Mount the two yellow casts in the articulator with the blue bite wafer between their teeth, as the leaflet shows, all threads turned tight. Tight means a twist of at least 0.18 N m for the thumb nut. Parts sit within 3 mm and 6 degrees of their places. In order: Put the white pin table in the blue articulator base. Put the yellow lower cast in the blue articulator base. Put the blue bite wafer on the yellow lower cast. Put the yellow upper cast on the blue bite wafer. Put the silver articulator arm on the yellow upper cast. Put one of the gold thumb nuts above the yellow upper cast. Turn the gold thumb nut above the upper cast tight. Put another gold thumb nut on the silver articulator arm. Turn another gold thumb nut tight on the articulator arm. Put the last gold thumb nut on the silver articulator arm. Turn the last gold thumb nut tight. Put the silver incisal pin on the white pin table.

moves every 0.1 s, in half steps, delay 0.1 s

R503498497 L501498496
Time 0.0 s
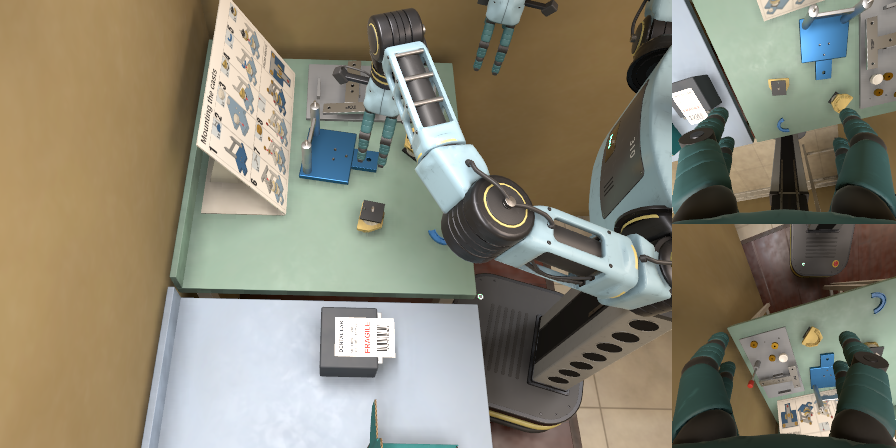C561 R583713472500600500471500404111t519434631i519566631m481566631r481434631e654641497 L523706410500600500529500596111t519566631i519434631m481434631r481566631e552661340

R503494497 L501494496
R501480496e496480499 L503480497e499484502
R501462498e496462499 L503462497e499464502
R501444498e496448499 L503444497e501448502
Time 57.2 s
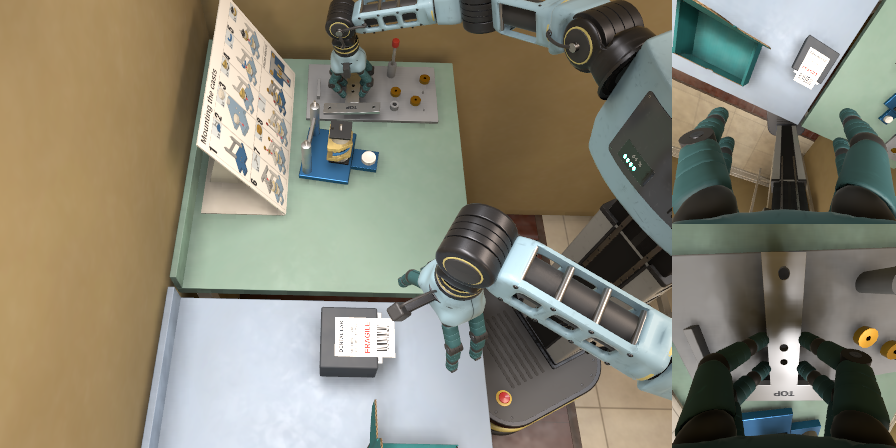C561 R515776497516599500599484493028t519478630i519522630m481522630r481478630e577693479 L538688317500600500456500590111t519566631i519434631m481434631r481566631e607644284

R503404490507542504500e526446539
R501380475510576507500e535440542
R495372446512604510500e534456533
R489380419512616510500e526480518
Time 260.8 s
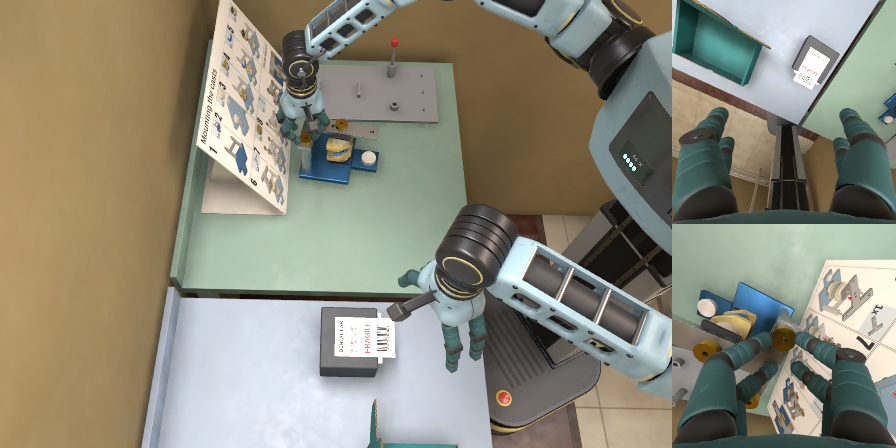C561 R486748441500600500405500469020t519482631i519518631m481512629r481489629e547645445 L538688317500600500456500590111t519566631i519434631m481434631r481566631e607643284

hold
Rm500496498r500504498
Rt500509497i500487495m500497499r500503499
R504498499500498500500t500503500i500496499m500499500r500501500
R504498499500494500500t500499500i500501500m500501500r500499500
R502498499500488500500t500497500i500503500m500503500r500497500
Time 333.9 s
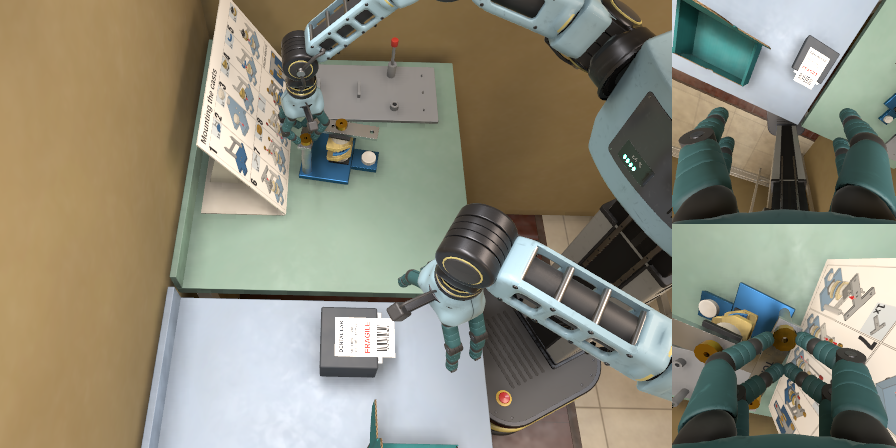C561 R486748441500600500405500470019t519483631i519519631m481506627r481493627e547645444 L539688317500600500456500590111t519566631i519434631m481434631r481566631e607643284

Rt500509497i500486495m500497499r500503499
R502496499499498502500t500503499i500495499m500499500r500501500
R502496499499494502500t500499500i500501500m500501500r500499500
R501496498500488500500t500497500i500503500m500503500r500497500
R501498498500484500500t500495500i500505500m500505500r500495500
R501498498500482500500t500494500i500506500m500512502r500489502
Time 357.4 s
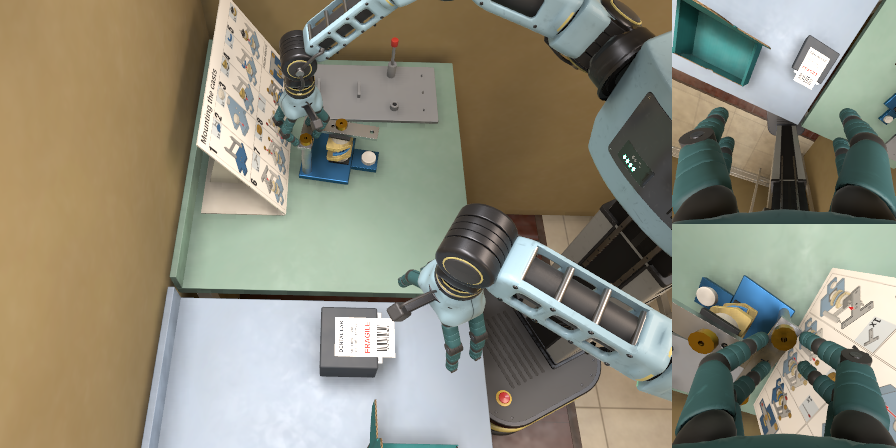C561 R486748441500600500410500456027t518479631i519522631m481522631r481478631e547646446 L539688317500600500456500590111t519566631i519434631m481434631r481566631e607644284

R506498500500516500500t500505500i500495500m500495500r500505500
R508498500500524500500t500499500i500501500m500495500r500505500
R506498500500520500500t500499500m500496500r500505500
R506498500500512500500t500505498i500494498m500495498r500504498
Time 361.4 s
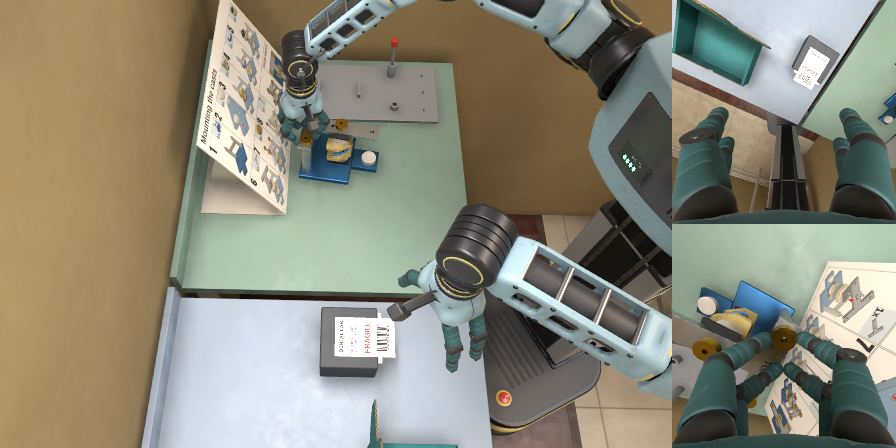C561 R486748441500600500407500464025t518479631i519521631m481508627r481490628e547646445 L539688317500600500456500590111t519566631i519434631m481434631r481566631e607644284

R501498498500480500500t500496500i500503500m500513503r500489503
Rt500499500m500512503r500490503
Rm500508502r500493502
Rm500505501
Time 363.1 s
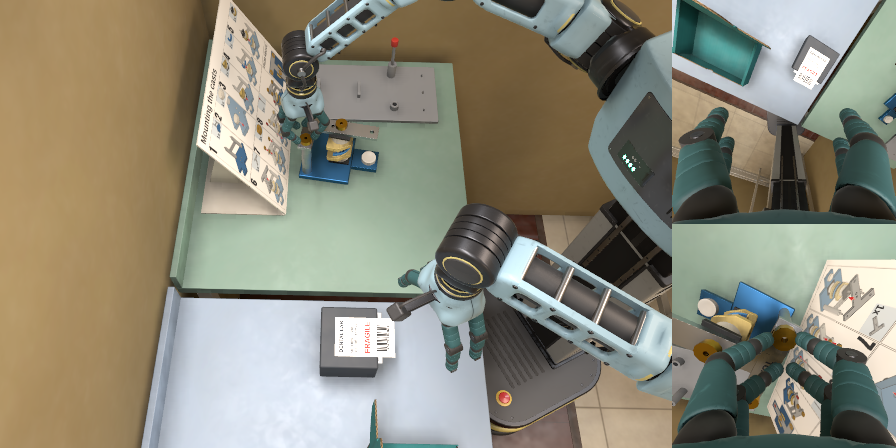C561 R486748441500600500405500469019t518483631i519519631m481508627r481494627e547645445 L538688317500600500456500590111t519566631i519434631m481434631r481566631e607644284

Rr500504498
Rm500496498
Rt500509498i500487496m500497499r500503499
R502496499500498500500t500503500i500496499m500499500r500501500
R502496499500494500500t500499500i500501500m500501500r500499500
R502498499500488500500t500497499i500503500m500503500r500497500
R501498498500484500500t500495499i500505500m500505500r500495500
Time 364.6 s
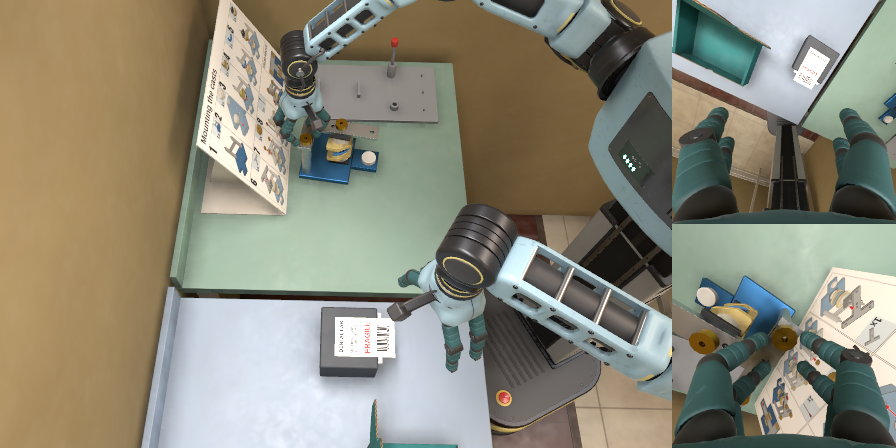C561 R486748441500600500410500457032t518476631i519524631m481523631r481477631e547646445 L539688317500600500456500590111t519566631i519434631m481434631r481566631e607644284

Rm500501500
Rt500505500i500494499m500496500r500504500
R504498501500502500500t500509500i500494499
R504498501500506500500t500504500i500495500
R506498502500516500500i500496500m500496500r500504500
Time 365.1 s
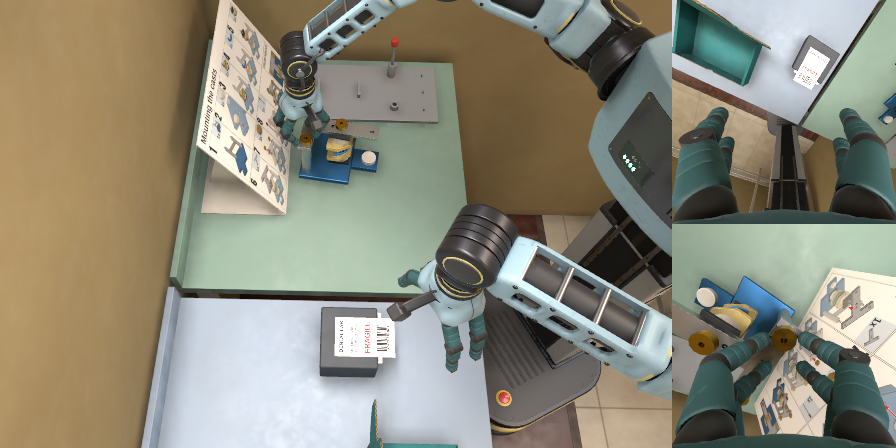C561 R486748441500600500410500457023t518481631i519521631m481520631r481480631e547646445 L539688317500600500456500590111t519566631i519434631m481434631r481566631e607644284

R506498500502524501500t500498500i500501500m500496500r500504500
R506498500502522501500m500496500
R506498500500514500500t500501500i500497499m500499500r500501500
Rt500506499i500490498m500493498r500506498
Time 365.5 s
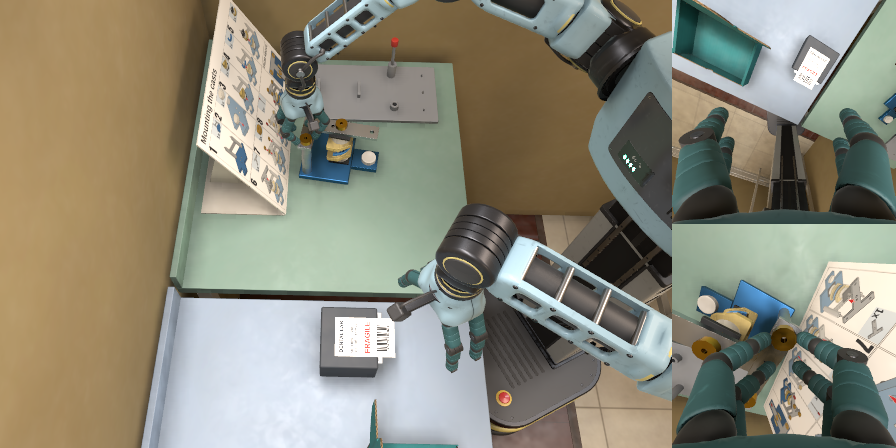C561 R486748441500600500406500467025t518480631i519521631m481516631r481483631e547645444 L539688317500600500456500590111t519566631i519434631m481434631r481566631e607644284

Rt500510497i500484495m500488495r500512495
R504496499t500511496i500483494m500486494r500514494
Rt500511496i500482493m500489495
Rr500506498
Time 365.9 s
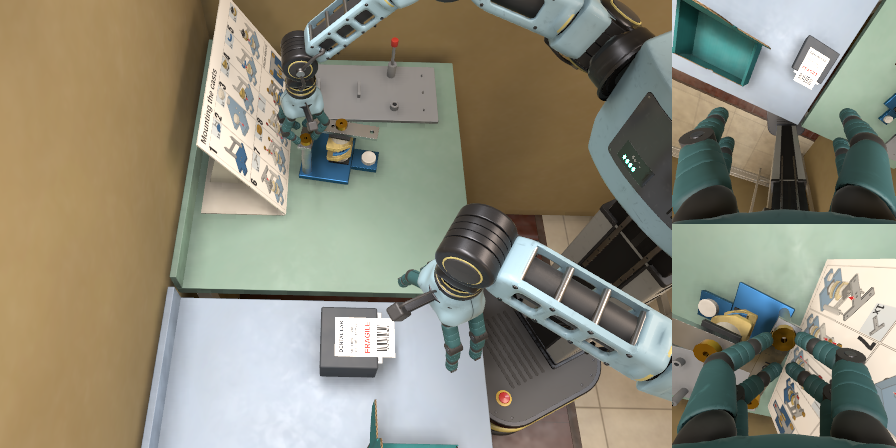C561 R486748441500600500405500469020t518482630i519518631m481506627r481493627e547645444 L538688317500600500456500590111t519566631i519434631m481434631r481566631e607644284

Rm500495498
hold
Rt500508498i500486496m500496499r500504499
R504496499500498500500t500503499i500495498m500499499r500501499
R502496499500496500500t500499500i500501500m500501500r500499500
R502496499500488500500t500497500i500503500m500503500r500497500
R501498498499482502500t500495500i500505500m500505500r500495500
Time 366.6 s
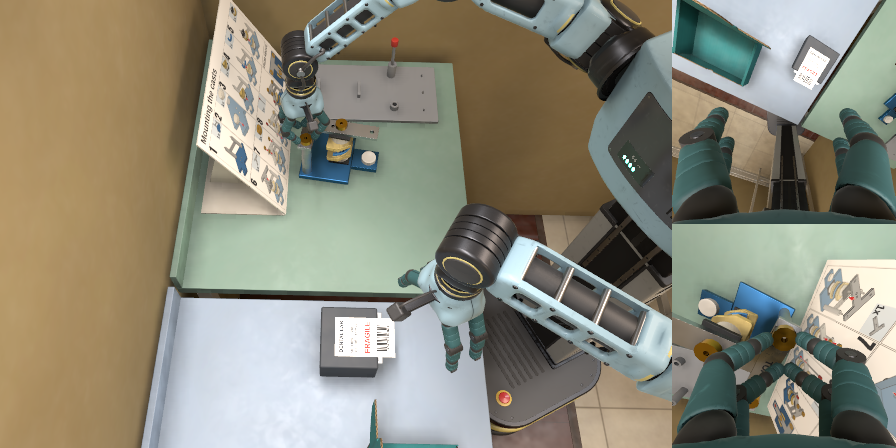C561 R486748441500600500405500469021t518482631i519519631m481507627r481493627e547645444 L538688317500600500456500590111t519566631i519434631m481434631r481566631e608644284

R501498498499480502500
R501498498500482500500t500498500i500502500m500508501r500493501
Rm500509502r500491502
R502498499500494500500m500510503r500490503
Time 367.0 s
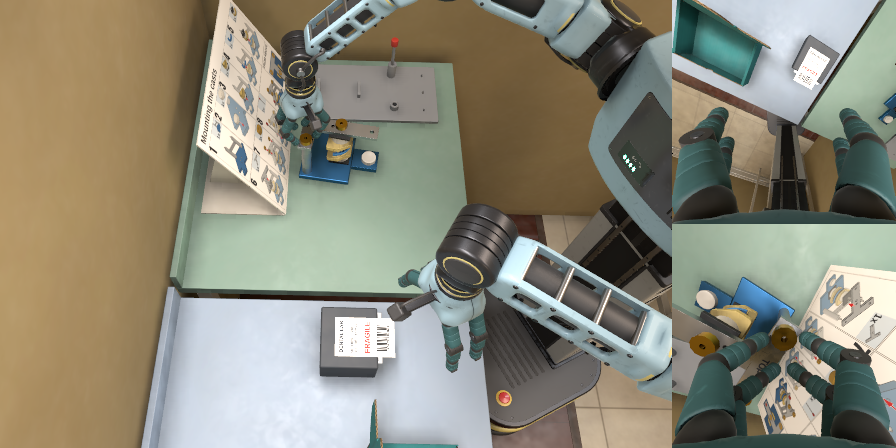C561 R486748441500600500409500459030t518477631i519524631m481512627r481488627e547646445 L539688317500600500456500590111t519566631i519434631m481434631r481566631e607644284

Rt500499501m500508503r500492503
Rt500499500m500506502r500494502
hold
hold
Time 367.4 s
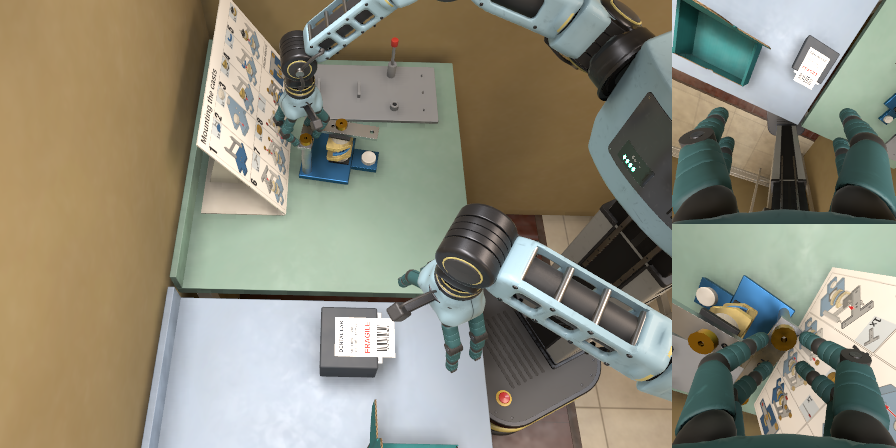C561 R486748441500600500410500456031t518476631i519524631m481522631r481478631e547646445 L539688317500600500456500590111t519566631i519434631m481434631r481566631e607644284

R504498499500504500500t500505500i500495500m500496500r500504500
R504498499502508501500t500504500
R506498500502516501500t500504500i500495500
R508496500500524500500t500504500i500495500m500496500r500504500
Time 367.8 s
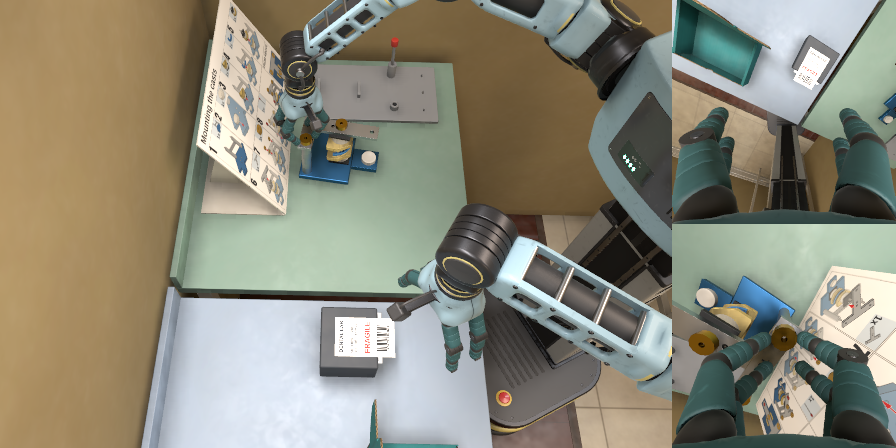C561 R486748441500600500408500460024t518480631i519520631m481519631r481481631e547646444 L538688317500600500456500590111t519566631i519434631m481434631r481566631e607644284

R508496500500522500500t500499500i500499500m500496500r500504500e499502502
R506498500500514500500t501500500i500498499m500498500r500502500
Rt500504498i500492497m500495498r500505498
R504498499t500509497i500486495m500490496r500510496
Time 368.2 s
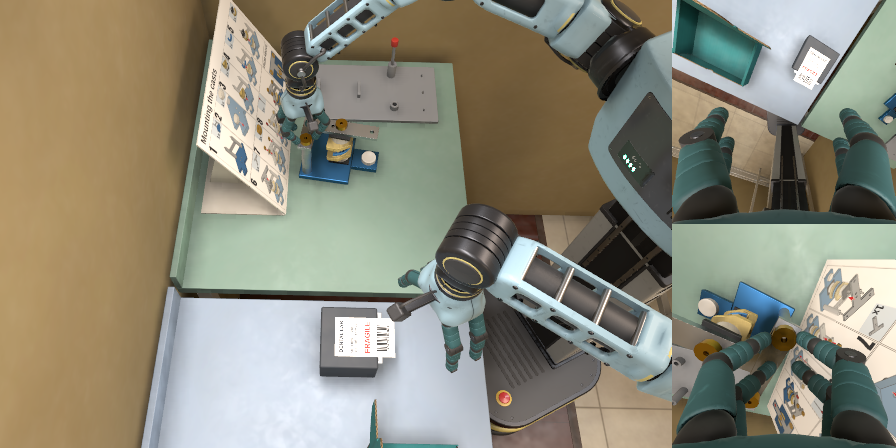C561 R486748441500600500405500469023t519480631i519520631m481516631r481484631e547645445 L539688317500600500456500590111t519566631i519434631m481434631r481566631e607643284

Rt500511496i500482493m500486494r500514494
hold
Rt500510497i500482493m500493497r500507497
hold
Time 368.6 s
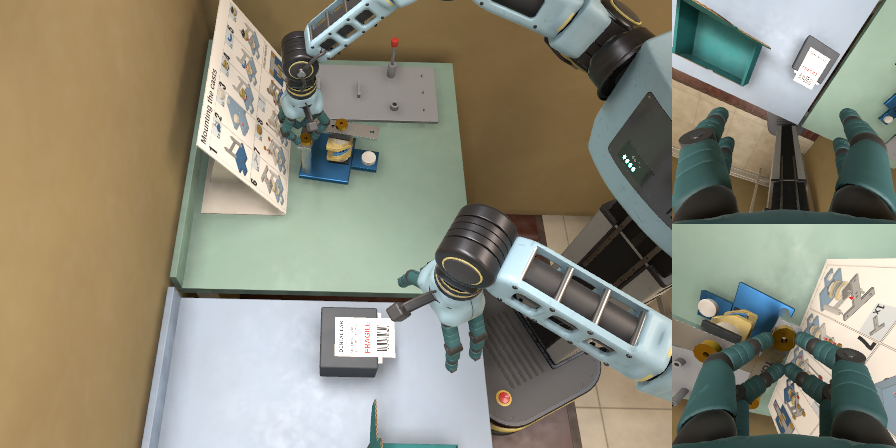C561 R486748441500600500405500470019t519482630i519518631m481506627r481494627e547645445 L538688317500600500456500590111t519566631i519434631m481434631r481566631e608643284

Rr500504499
Rt500507498i500486495m500497499r500503499
R504496499500498500500t500502500i500495499m500499500r500501500
R504496499500496500500t500499500i500501500m500501500r500499500
R502496499500490500500t500497500i500503500m500503500r500497500
R501498498500484500500t500495500i500504500m500505500r500495500
R501498498500480500500m500504500
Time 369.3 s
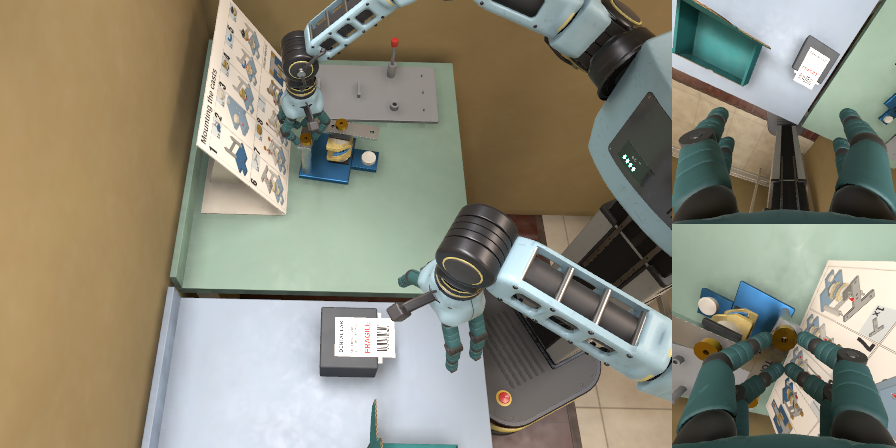C561 R486748441500600500406500466024t519480631i519521631m481508627r481492627e547645445 L539688317500600500456500590111t519566631i519434631m481434631r481566631e608643284

R501498498500480500500t500499500m500506501r500494501
Rt500499500m500509502r500491502
Rm500510503r500490503
Rm500509503r500491503
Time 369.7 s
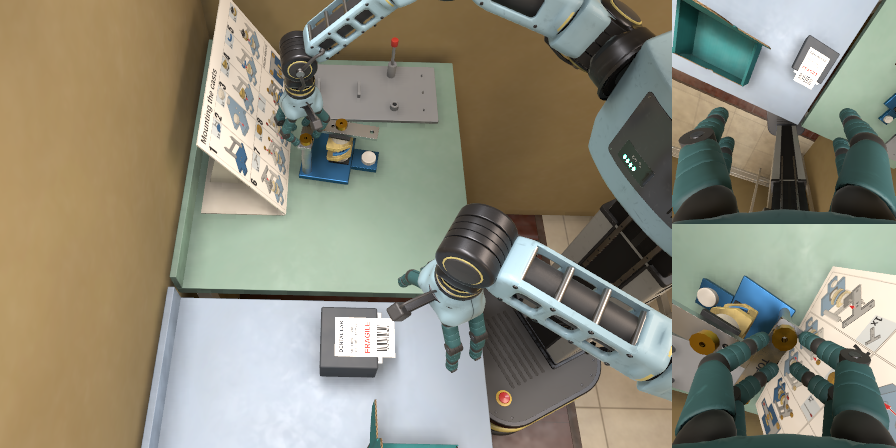C561 R486748441500600500410501457030t519477631i519523631m481517629r481483629e547646445 L538688317500600500456500590111t519566631i519434631m481434631r481566631e607644284

hold
Rm500504501r500496501
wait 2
R504498499499502502500t500504501i500494500m500496501r500504501
R504498499499506502500
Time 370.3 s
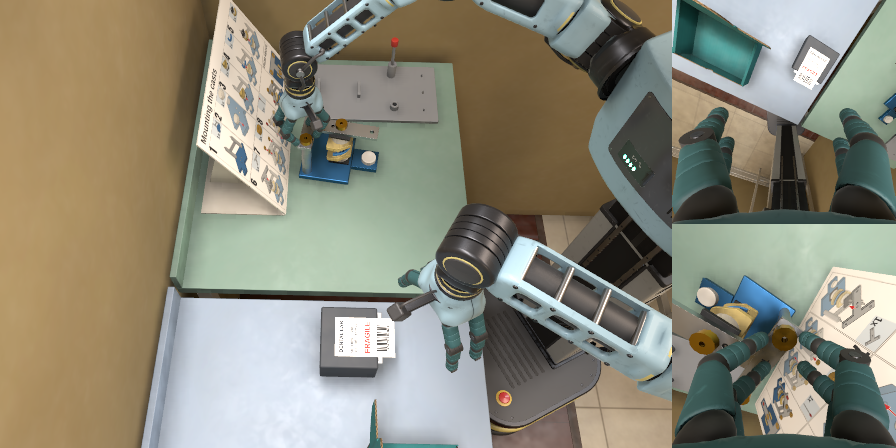C561 R486748441500600500410500457030t519477631i519523631m481523631r481477631e547646445 L539688317500600500456500590111t519566631i519434631m481434631r481566631e607644284

R506498500500516500500t500504500m500496500r500504500
R508498500500522500500t500506500i500499500m500495500r500506500
R508498500500520500500t500503499i500496499m500496499r500504499
Rt500506498i500489496m500491497r500509497
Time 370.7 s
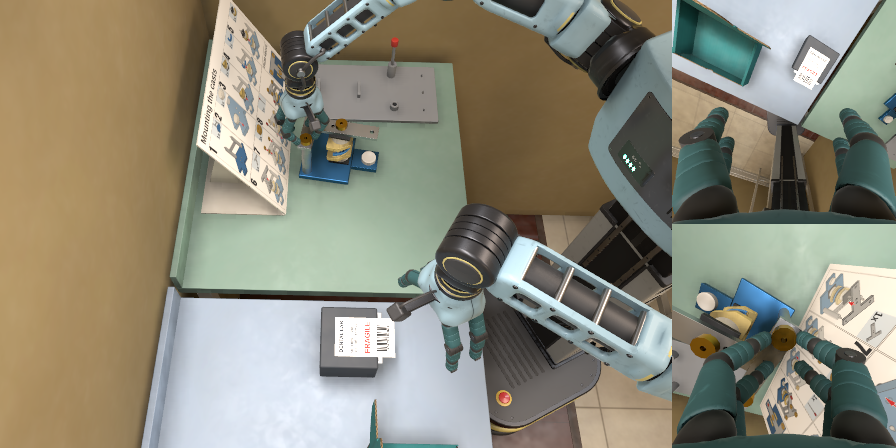C561 R486748441500600500406500465022t519481632i519520632m481518631r481482631e547645445 L538688317500600500456500590111t519566631i519434631m481434631r481566631e607643284

Rt500509496i500482493m500486494r500513494
Rt500510496i500481492m500486494r500514494
R502496499t500511497i500480493
Ri500481493m500495498
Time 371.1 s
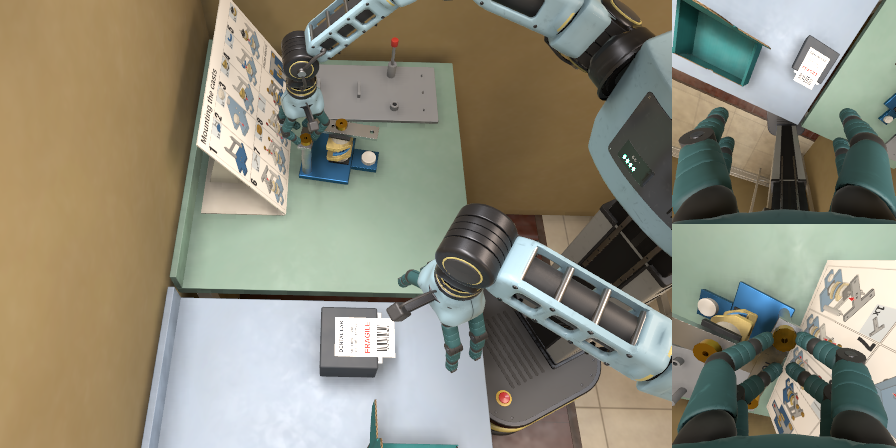C561 R486749441500600500405500468019t519483631i519519631m481506627r481493627e547645445 L538688317500600500456500590111t519566631i519434631m481434631r481566631e607644284

hold
Rt500508497i500486495m500497499r500503499
R504496499500498500500t500503499i500495499m500499500r500501500
R502496499500496500500t500499500i500501500m500501500r500499500
R502496499500488500500t500497500i500503500m500503500r500497500
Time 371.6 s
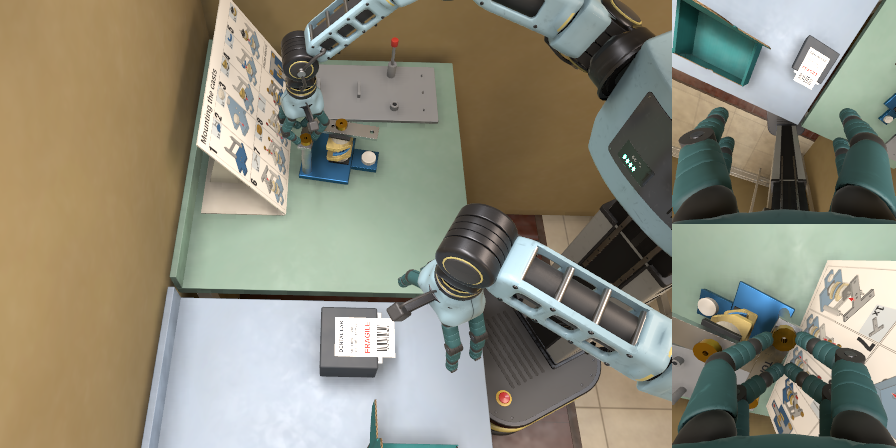C561 R486748441500600500405500467021t519482631i519519632m481507627r481493627e547645445 L538688317500600500456500590111t519566631i519434631m481434631r481566631e608643284

R501498498500482500500t500495499i500505499m500505500r500495500
R501498498500480500500t500494499i500506499m500511502r500489502
R501498498500482500500t500496500i500503500m500512503r500488503
Rt500499500i500501500m500511503r500489503
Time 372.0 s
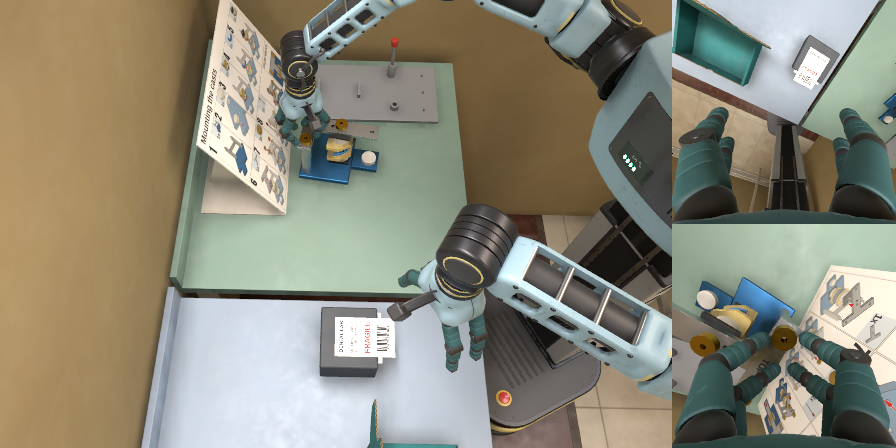C561 R486748441500600500409500457032t519476631i519525631m481516628r481485628e547646445 L539688317500600500456500590111t519566631i519434631m481434631r481566631e607643284

Rr500492502
Rm500505501
Rm500503501r500497501
hold
hold
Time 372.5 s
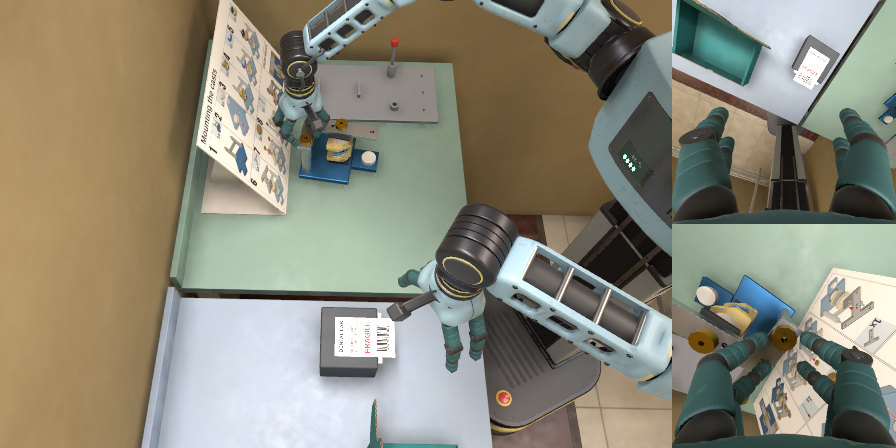C561 R486748441500600500410500456032t519476631i519525631m481524631r481476631e547646445 L539688317500600500456500590111t519566631i519434631m481434631r481566631e607644284

R504498499500502500500t500509500i500490500m500496500r500504500
R504498499500506500500
R506498500500516500500t500504500i500495500
R508498500499524502500t500498500i500501499m500496500r500504500
R506498500499522502500i500501499m500496500r500504500
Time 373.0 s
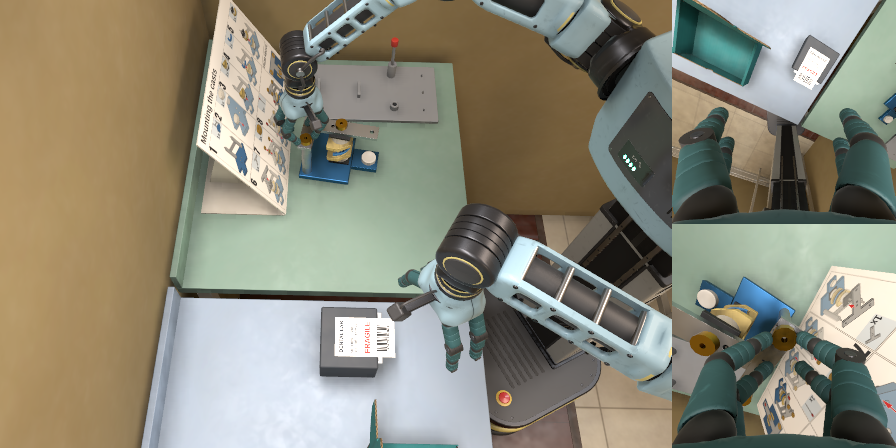C561 R486748441500600500407500463023t519481631i519520632m481519631r481481631e547646445 L539688317500600500456500590111t519566631i519434631m481434631r481566631e607644284

R506498500m500496500r500504500
R504496499502506501500t500501500i500498500m500499500r500501500
Rt500506499i500491498m500495498r500505498
Rt500510497i500485496m500489496r500511496
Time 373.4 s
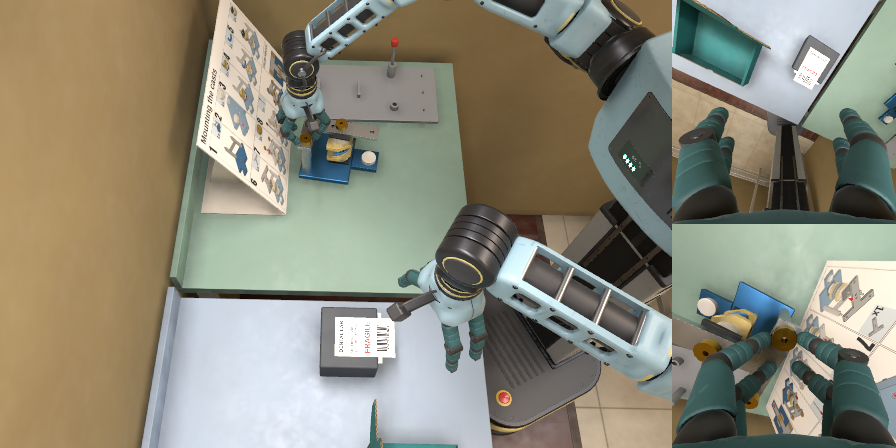C561 R486748441500600500405500468022t519481631i519520631m481516630r481484630e547645445 L538688317500600500456500590111t519566631i519434631m481434631r481566631e607644284

R504498499500500500500t500511496i500483494m500486494r500514494
hold
Rt500511496i500483493m500493497r500507497
hold
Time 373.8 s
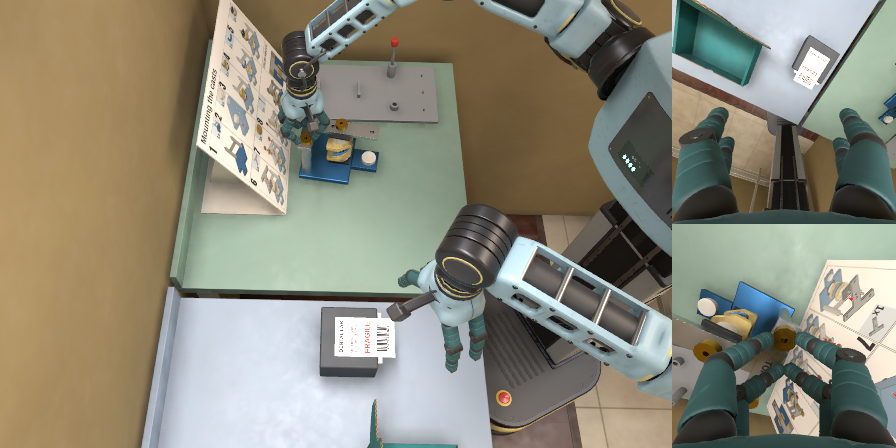C561 R486748441500600500405500469019t519483630i519518631m481506627r481494627e547645445 L538688317500600500456500590111t519566631i519434631m481434631r481566631e607643284

Rt500508498i500487496m500496499r500504499
R502496499500498500500t500503500i500496499m500499500r500501500
R502496499500494500500t500499500i500501500m500501500r500499500
R502498499500488500500t500497500i500503500m500503500r500497500
R501498498500482500500t500495500i500505500m500505500r500495500
R501498498500480500500t500496500
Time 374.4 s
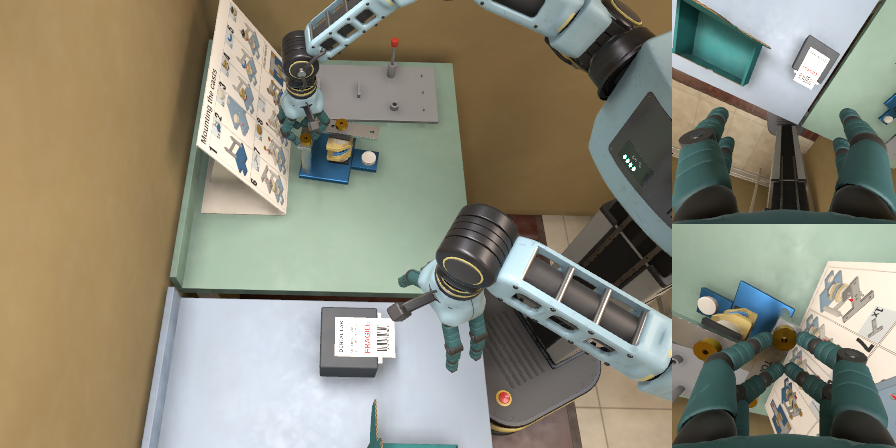C561 R486748441500600500406500466023t519481631i519521631m481508627r481492627e547645445 L539688317500600500456500590111t519566631i519434631m481434631r481566631e607643284

R501498498500482500500t500498500i500502500m500507501r500493501
Rt500499500m500509502r500491502
Rm500510503r500490503
Rt500499500m500508503r500492503
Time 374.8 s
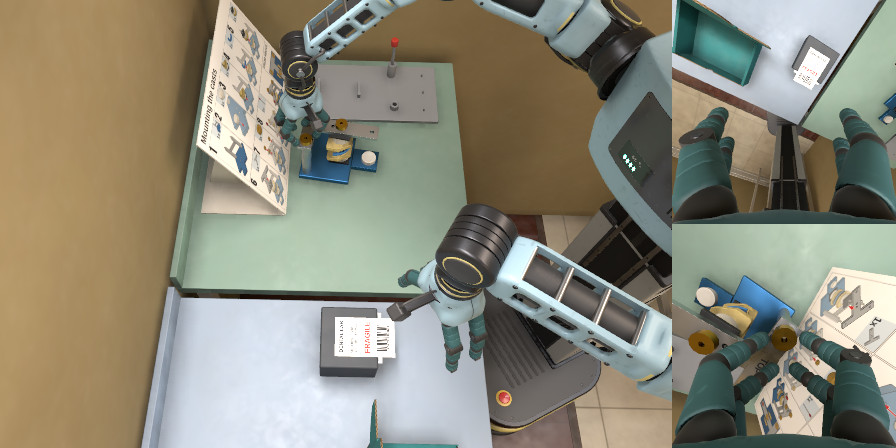C561 R486748441500600500410500456030t519477631i519524631m481516628r481484628e547646445 L538688317500600500456500590111t519566631i519434631m481434631r481566631e607644284

Rm500506502r500494502
hold
hold
R504498499500502500500t500505500i500495500m500496500r500504500
R504496499500506500500
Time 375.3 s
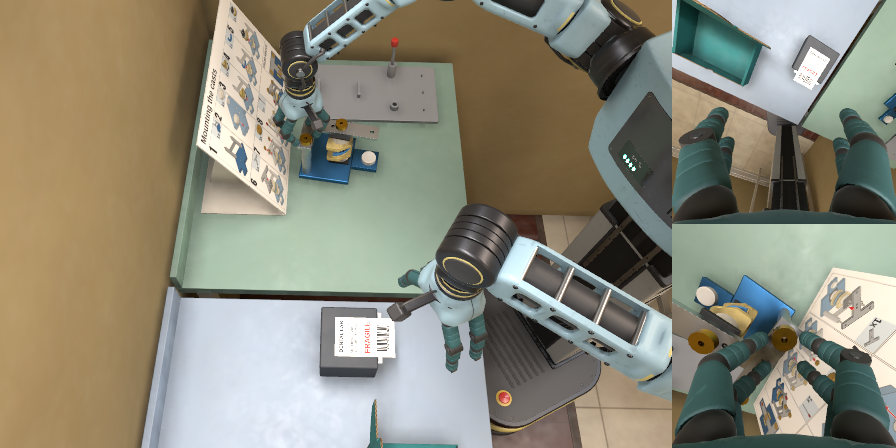C561 R486748441500600500410500456031t519476631i519524631m481523631r481477631e547646445 L539688317500600500456500590111t519566631i519434631m481434631r481566631e607644284

R506496500500516500500i500495500
R506496500500524500500t500505500m500496500r500504500
R506498500500522500500t499500500i500500499m500496500r500504500
Rt500501500i500497499m500499500r500501500
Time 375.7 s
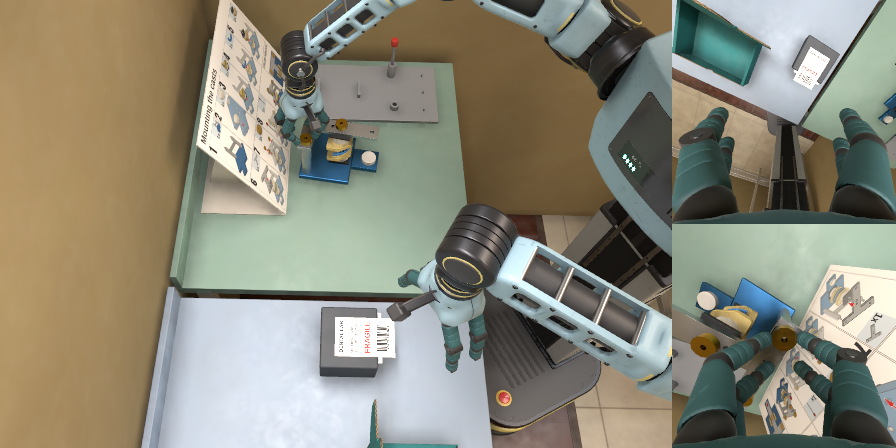C561 R486748441500600500406500465022t519481631i519520632m481518631r481482631e547645445 L538688317500600500456500590111t519566631i519434631m481434631r481566631e607644284

R504498499t500504498i500491497m500495498r500505498
Rt500509497i500485495m500489496r500511496
Rt500511496i500482494m500486495r500514495
hold
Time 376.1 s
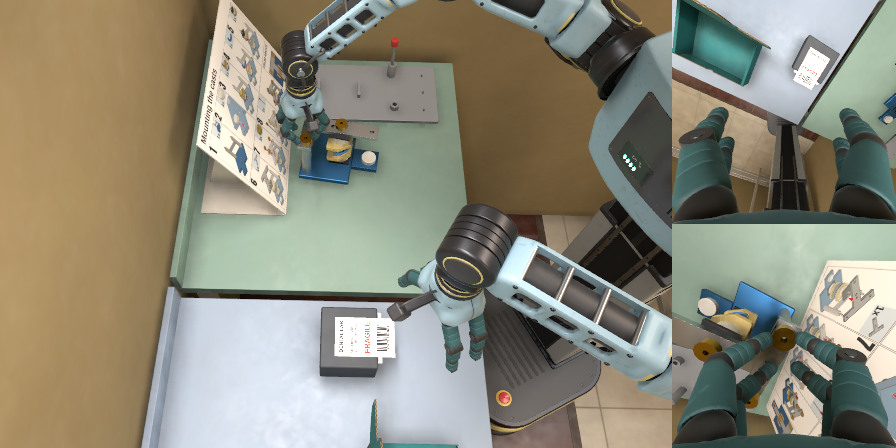C561 R486748441500600500405500468020t518482631i519519631m481511629r481489629e547645445 L538688317500600500456500590111t519566631i519434631m481434631r481566631e607644284

Rt500511496i500483494
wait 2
Rt500506498i500491497m500498499r500502499
R502496499500496500500t500499500i500499500m500500499r500500499
R502496499500490500500t500498500i500502500m500502500r500498500
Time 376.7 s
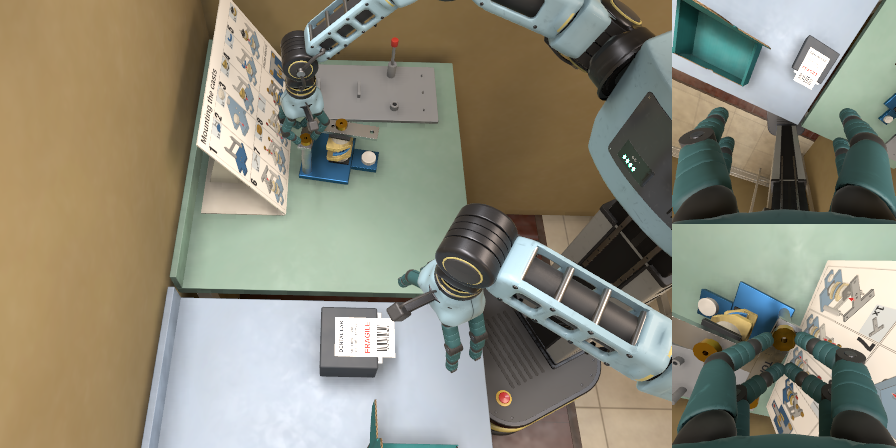C561 R486748441500600500405500468020t518482630i519519631m481507627r481493627e547645445 L538688317500600500456500590111t519566631i519434631m481434631r481566631e608643284

R501496498499482502500t500496500i500504500m500504500r500496500
R501498498499480502500t500494500i500506500m500510502r500490502
R501498498500480500500m500512503r500488503
R502498499502486501500t500498500i500502500m500512503r500488503
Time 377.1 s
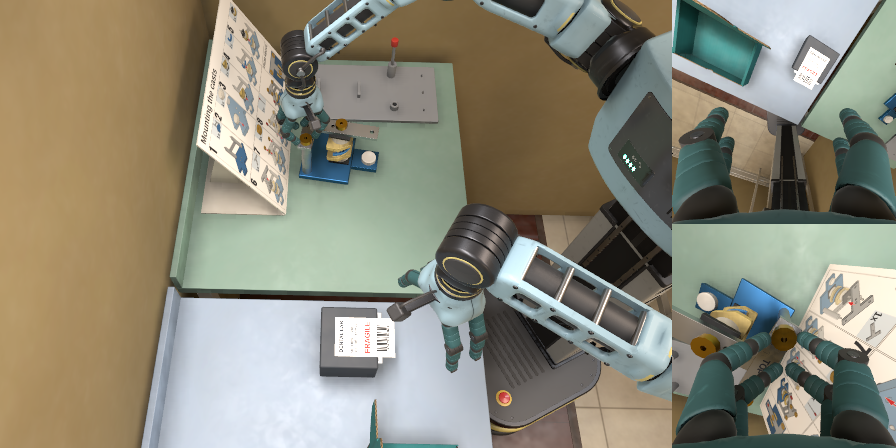C561 R486748441500600500409500459030t518477631i519523631m481512628r481488628e547646445 L539688317500600500456500590111t519566631i519434631m481434631r481566631e607643284

hold
Rm500505501r500494501
R504498499500500500500m500503501
hold
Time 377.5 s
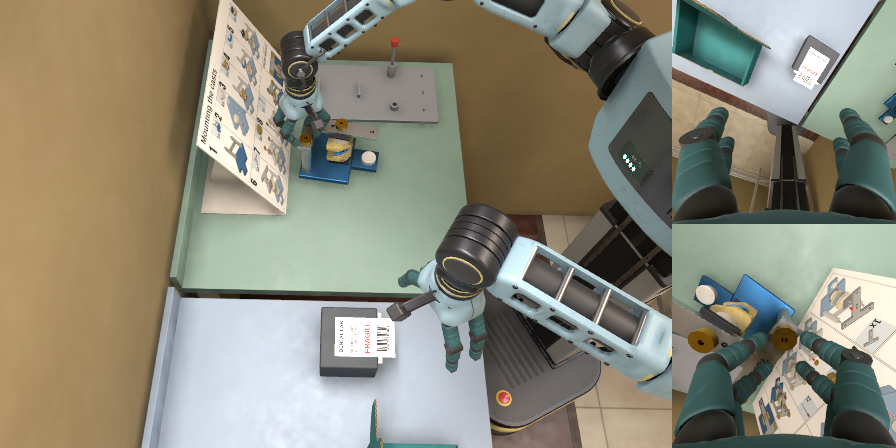C561 R486748441500600500411500455032t518476631i519525631m481522630r481478630e547646445 L538688317500600500456500590111t519566631i519434631m481434631r481566631e607644284

hold
R502498499500504500500t500505501i500495500m500496501r500504501
R504498499500508500500t500510501m500495500r500507501
R506498500500516500500t500504500i500495500m500495500r500504500
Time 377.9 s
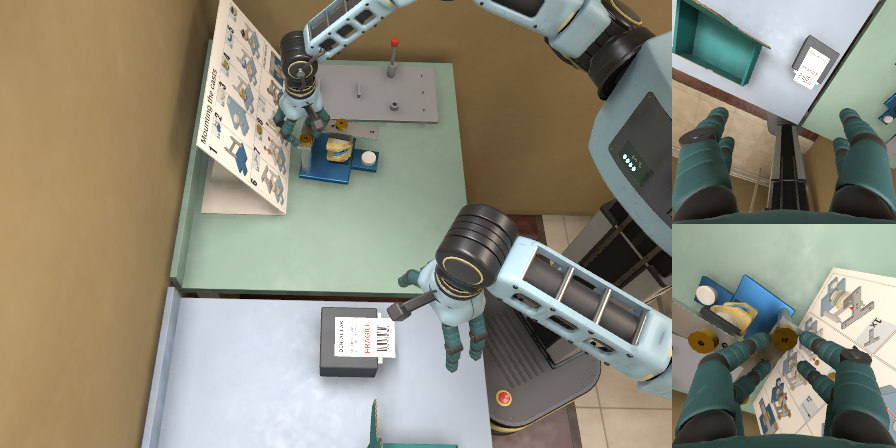C561 R486748441500600500410500457025t518480631i519522631m481521631r481479631e547646445 L539688317500600500456500590111t519566631i519434631m481434631r481566631e607644284

R508496500500524500500t500506500i500495500m500494500r500505500
R506496500500522500500t500504499i500496499m500496499r500503499
R504498499500516500500t500508498i500490497m500491497r500509497
Rt500511495i500484493m500487494r500514494
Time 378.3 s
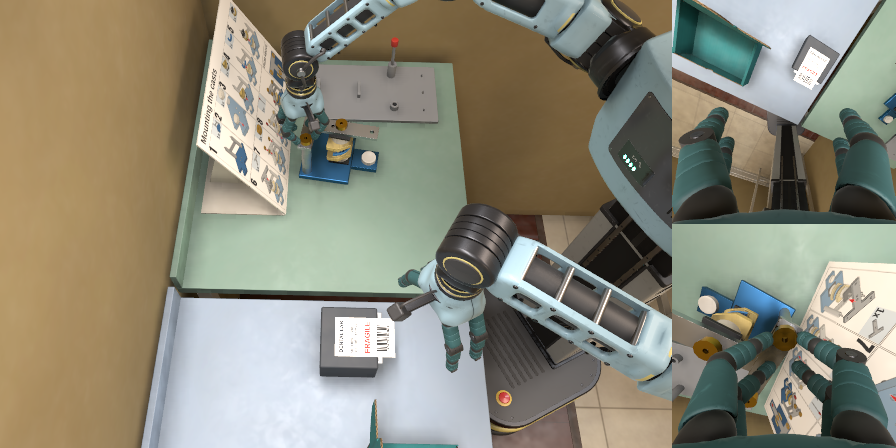C561 R486748441500600500406500467022t518482632i519520632m481516631r481483631e547645445 L539688317500600500456500590111t519566631i519434631m481434631r481566631e607644284

Rt500512495i500483493m500487494r500514494
Rt500513495i500482494m500490496r500511496
R502496499i500483494r500506498
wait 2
R502496499500498500500t500506498i500491497m500497499r500502499
R502496499500496500500t500501500i500500501m500500499r500500499
